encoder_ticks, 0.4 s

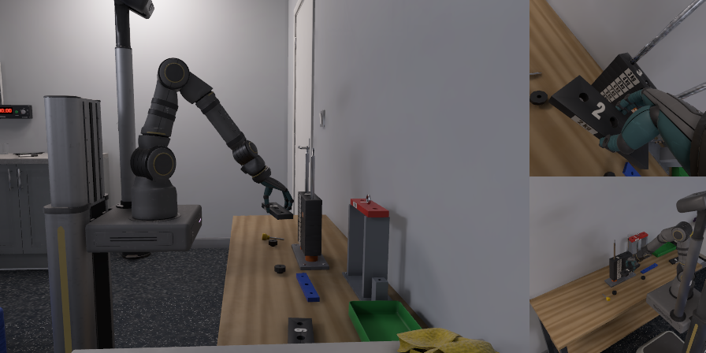R joints -46 8 -30 137 -52 -1 60, 428 110 167, -1 3 -100, 99 16 0, 43, tips 12 13 104, 19 67 105, 5 70 105. Torso joints 528. Base. Camera 346 -1184 438, 3 99 -13, 100 -3 0
1530,2139,1703,3604,1456,2039,2736,43,12,13,104,19,67,105,5,70,105,528,0,0,2048

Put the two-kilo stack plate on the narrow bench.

1267,2376,1436,3625,1547,1809,2766,28,17,56,86,18,43,99,4,45,97,529,0,0,2048
